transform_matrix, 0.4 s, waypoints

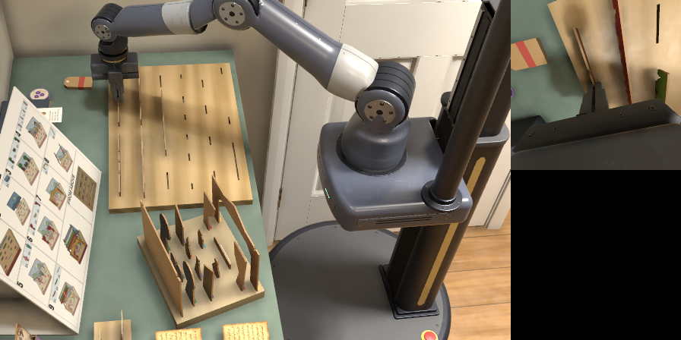R 635 -284 32, 0 0 -100, -100 0 0, 3. Base. Camera 561 1105 1283, -14 -66 -74, -99 14 6
matrix: -0.004 -1.000 0.001 0.635 -1.000 0.004 0.002 -0.284 -0.002 -0.001 -1.000 0.032; gripper: 0.003
base: 0.000 0.000 0.000

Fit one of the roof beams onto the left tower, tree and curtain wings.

matrix: -0.003 -1.000 0.002 0.635 -1.000 0.003 0.001 -0.283 -0.001 -0.002 -1.000 0.047; gripper: 0.000
